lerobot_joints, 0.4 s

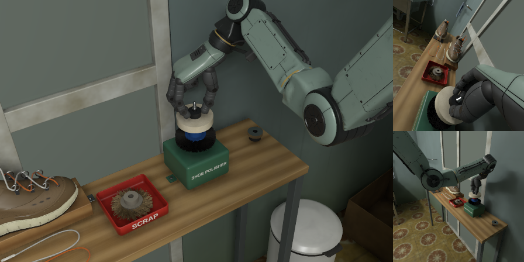R joints 11 24 83 36 -96 -70, 639 14 197, 0 0 -100, 41 91 0, 27, tips 20 32 149, 31 78 150, 8 78 149, -13 52 67. Torso joints 787. Camera -111 525 827, 65 -45 -61, -58 -82 -2
{"j1.pos": 11.5, "j2.pos": 23.9, "j3.pos": 82.7, "j4.pos": 36.3, "j5.pos": -95.8, "j6.pos": -70.1, "grip.pos": 23, "thumb_x.pos": 20.3, "thumb_y.pos": 32.1, "thumb_z.pos": 148.9, "index_x.pos": 30.8, "index_y.pos": 77.6, "index_z.pos": 149.7, "middle_x.pos": 8.4, "middle_y.pos": 78.4, "middle_z.pos": 149.4, "ring_x.pos": -13.5, "ring_y.pos": 52.1, "ring_z.pos": 67.4, "t1.pos": 786.7}

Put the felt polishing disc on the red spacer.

{"j1.pos": 11.5, "j2.pos": 23.9, "j3.pos": 82.8, "j4.pos": 36.3, "j5.pos": -95.9, "j6.pos": -70.0, "grip.pos": 26, "thumb_x.pos": 20.2, "thumb_y.pos": 29.8, "thumb_z.pos": 148.9, "index_x.pos": 29.9, "index_y.pos": 79.3, "index_z.pos": 149.8, "middle_x.pos": 8.4, "middle_y.pos": 80.1, "middle_z.pos": 149.5, "ring_x.pos": -13.5, "ring_y.pos": 52.2, "ring_z.pos": 67.5, "t1.pos": 786.7}
